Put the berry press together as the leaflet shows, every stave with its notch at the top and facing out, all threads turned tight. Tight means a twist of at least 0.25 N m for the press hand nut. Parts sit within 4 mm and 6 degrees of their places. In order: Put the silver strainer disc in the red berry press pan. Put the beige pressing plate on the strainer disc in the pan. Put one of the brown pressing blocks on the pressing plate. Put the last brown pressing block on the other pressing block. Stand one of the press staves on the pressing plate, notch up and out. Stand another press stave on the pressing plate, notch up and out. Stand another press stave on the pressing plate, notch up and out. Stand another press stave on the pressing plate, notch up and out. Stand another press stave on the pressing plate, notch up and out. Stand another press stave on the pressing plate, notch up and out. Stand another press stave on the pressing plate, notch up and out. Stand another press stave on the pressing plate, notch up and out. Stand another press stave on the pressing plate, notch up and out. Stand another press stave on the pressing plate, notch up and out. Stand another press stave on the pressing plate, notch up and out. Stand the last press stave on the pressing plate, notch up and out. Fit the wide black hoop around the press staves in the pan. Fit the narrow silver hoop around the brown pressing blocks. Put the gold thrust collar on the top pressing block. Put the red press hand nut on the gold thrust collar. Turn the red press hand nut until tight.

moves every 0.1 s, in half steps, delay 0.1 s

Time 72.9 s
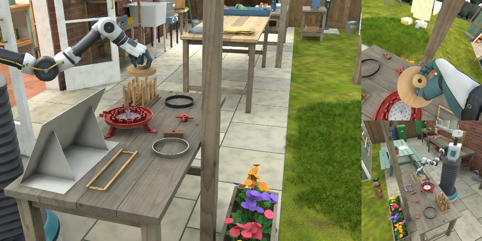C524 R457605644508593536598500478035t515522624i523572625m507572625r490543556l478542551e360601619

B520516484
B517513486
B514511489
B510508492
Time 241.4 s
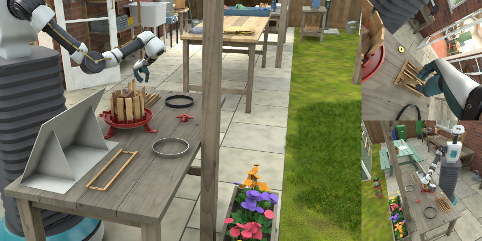C524 R450643709512594532406499535015t515532625i524562626m507562626r490540566l479539560e400602650

R488530560500486500500
R493528532
R498518511501498498500
hold
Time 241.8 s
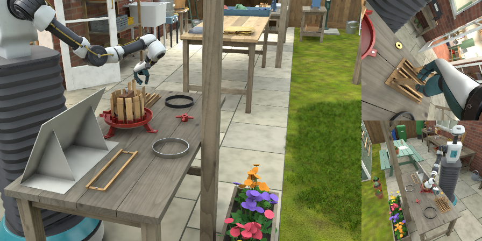C524 R448649718509594533404499529015t515532625i524562626m507562626r490540566l479539560e400598660

hold
hold
hold
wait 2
R496496499
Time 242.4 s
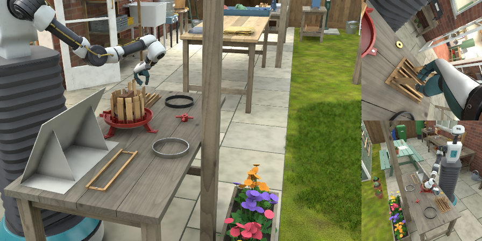C524 R449649718510594533404500529015t515532625i524562626m507562626r490540566l479539560e400598660

hold
hold
hold
R496510499498500499500t500498500i500502500m500502500
R494522498
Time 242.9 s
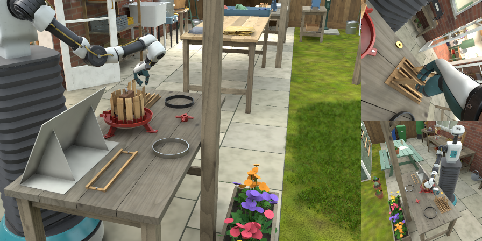C524 R448650717510594533404500529016t515531625i524562626m507562626r490540566l479539560e399598660

R494528498
R497524498
R496514499
hold
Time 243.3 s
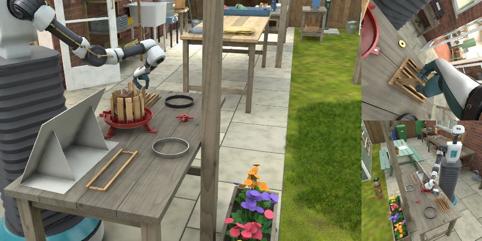C524 R448656717510594533404500529019t515530625i524564626m507564626r490540566l479539560e399598661

hold
hold
Rt500507500i500494500m500494500
hold
Rt500507500i500493500m500494500
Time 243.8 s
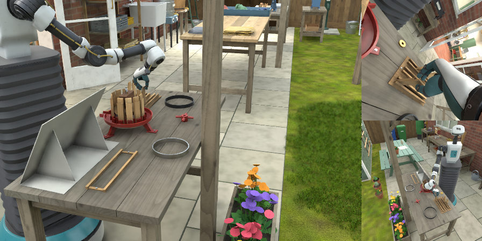C524 R448656717510594533404500529011t515534625i524560626m507560626r490540566l479539560e399598661

Rt500507499i500493499m500494499
Rt500507499i500493499m500494499
Rt500503500m500494500
Rt501505498i499498499m500499499
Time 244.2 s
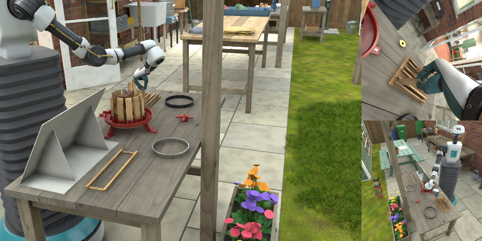C524 R448656717510594533404500529003t515537625i524555626m507556626r490540566l479539560e399598661

Rt501510496i499497498m499498498r500500498l501500498
Ri499498499r500500497
Rt501510497i499495499m499495498l501500497
Rr500500497l501500497
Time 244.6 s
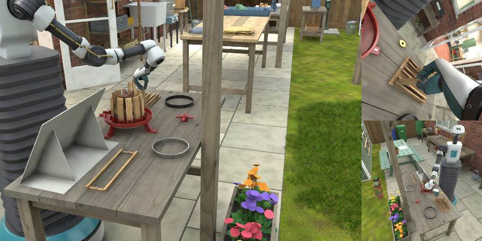C524 R448656717510594533404500529002t515539624i524556626m506556625r491540563l479539558e399598661

hold
R498482499r500500497l500500498
R498458499r499500497l500500498
R499438497500504500500
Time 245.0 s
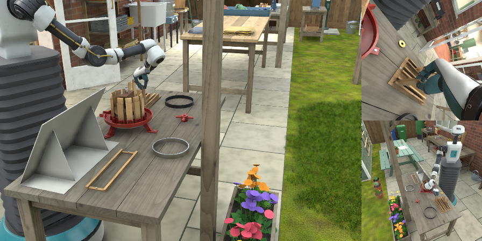C524 R448652717510594533404500529002t515538625i524555626m506555625r491540560l479539555e399599660

R500430490500512500500
R500440483500524500500i499495498r500501499l500501499
R501464477500532500500
R502484472501538503500
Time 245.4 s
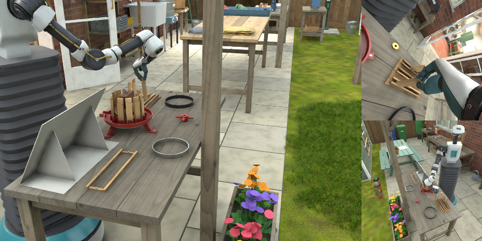C524 R449641714515594531410501543002t515538625i524554626m506555625r490541558l479540553e398603652

R503490471501540503500r500501499l500501499
R504492473502540501500
R504492473501540498500
R505492472500540500500
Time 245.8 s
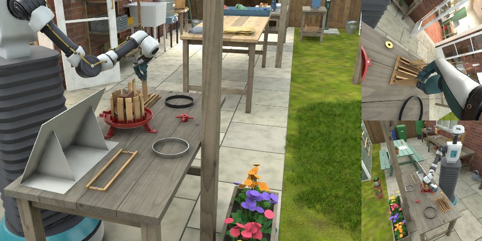C524 R450640708522594525426500567002t515538625i524554626m506555625r490541558l478541552e395607640

R505492472500540500500
R505492472500540500500
R505492472500540500500
R504492473503540499500
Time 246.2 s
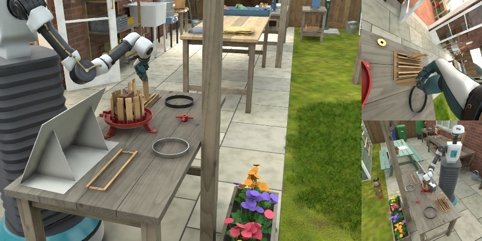C524 R452639701528594518449499586002t515538625i524554626m506555625r490541558l478541552e391610629

R505492472501540498500
R504492473500540500500
R506490473500540500500
R506492473500540500500
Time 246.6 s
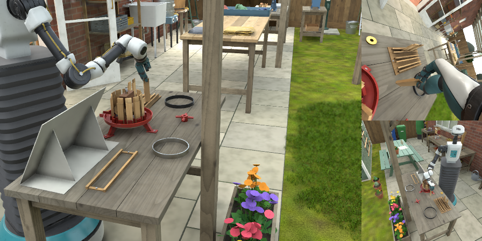C524 R454638695532594509475499597002t515538625i524554626m506555625r490541558l478541552e387611620

R506492473500540500500
R505492475500540500500
R505492475501540498500
R505492475501540498500
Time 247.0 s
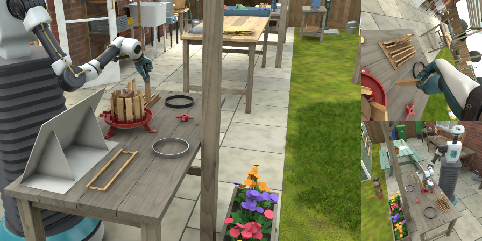C524 R456637689534594500505498600002t515538625i524554626m506555625r490541558l478541552e383612616

R506492473500540500500
R506492473500540500500
R506494473498540499500
R507492476498540499500
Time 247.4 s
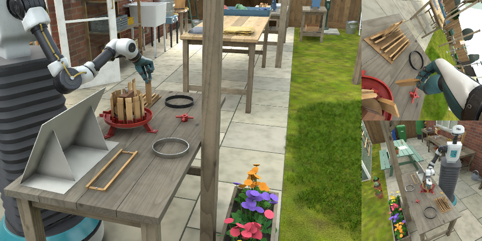C524 R458636683532594491533498594002t515538625i524554626m506555625r490541558l478541552e379614615

R508492474500540500500
R508492474500540500500
R508492474498540499500
R508492474498540499500
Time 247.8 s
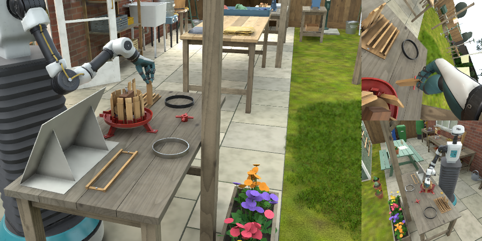C524 R459635678529594483556498583002t515538625i524554626m506555625r490541558l478541552e377615616

R506492473500540500500
R506492473500540500500
R508492474498540499500
R508492474498540499500
